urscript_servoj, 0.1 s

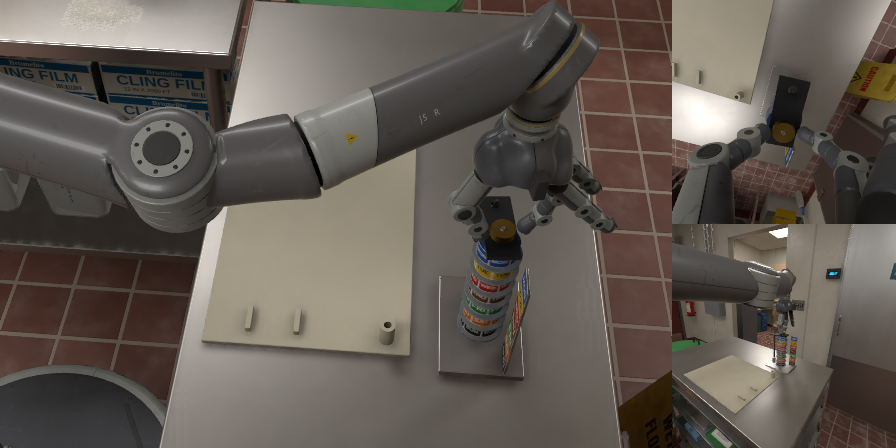R joints 50 95 107 51 118 -124 -125, 726 -320 245, 0 0 -100, 97 -23 0, 36, tips 0 -31 176, 30 124 157, 0 29 178, -30 122 160. Torso joints 982. Base. Camera 233 -884 1137, 26 57 -78, 91 -41 1
servoj([0.8732, 1.6604, 1.8693, 0.8822, 2.0637, -2.1612, -2.1814])
rq_move(195)
set_thumb([0.000, -0.031, 0.176])
set_index([0.030, 0.124, 0.157])
set_middle([0.000, 0.029, 0.178])
set_ring([-0.030, 0.122, 0.160])
set_torso([0.982])
set_base([0.000, 0.000, 0.0000])

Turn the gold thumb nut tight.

servoj([0.8662, 1.6764, 1.9065, 0.8847, 2.0378, -2.1923, -2.5312])
set_thumb([0.000, -0.030, 0.176])
set_middle([0.000, 0.028, 0.178])
set_ring([-0.030, 0.126, 0.156])
set_base([0.000, 0.000, -0.0003])
